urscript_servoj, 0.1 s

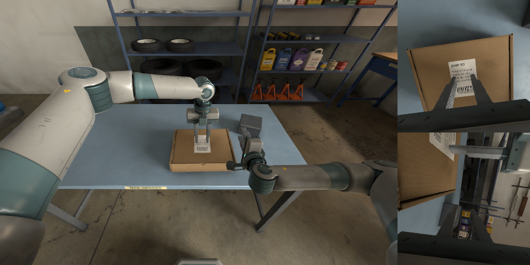R joints 61 46 -92 138 -19 -93 1, 622 -196 132, 98 -2 -21, 21 -1 98, 36. L joints 97 11 -103 85 97 -79 74, 632 -16 87, 0 0 -100, 3 -100 0, 40. Torso joints 649. Base. Head 0 42. Camera 139 -1 581, 74 0 -67, 0 -100 0
servoj([1.0568, 0.8071, -1.5996, 2.4036, -0.3301, -1.6255, 0.0239]) # right
rq_move(183) # right
servoj([1.6861, 0.1941, -1.7920, 1.4769, 1.7000, -1.3821, 1.2837]) # left
rq_move(175) # left
set_torso([0.649])
set_base([0.000, 0.000, 0.0000])
set_head([0.0012, 0.7335])

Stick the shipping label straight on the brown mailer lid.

servoj([1.0769, 0.8676, -1.5770, 2.3723, -0.3007, -1.5954, 0.0414]) # right
servoj([1.6775, 0.1949, -1.7990, 1.4895, 1.6907, -1.3723, 1.2961]) # left
set_base([0.000, 0.000, -0.0003])
